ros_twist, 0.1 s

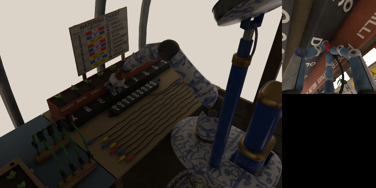R 686 96 96, 55 0 -84, 84 0 55, 11, tips 0 -18 147, 8 7 142, -10 7 143. Base. Camera -322 887 1037, 55 -57 -62, -73 -68 -1

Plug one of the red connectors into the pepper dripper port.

twist: {linear: {x: -0.004, y: 0.002, z: 0.052}, angular: {x: 0.00, y: 0.00, z: 0.00}}
gripper: {position: 0.000}
thumb: {thumb_x: 0.000, thumb_y: 0.000, thumb_z: 0.000}
index: {index_x: 0.000, index_y: 0.000, index_z: 0.000}
middle: {middle_x: -0.006, middle_y: 0.009, middle_z: 0.006}
cmd_vel: {linear: {x: 0.000, y: 0.000}, angular: {z: 0.00}}
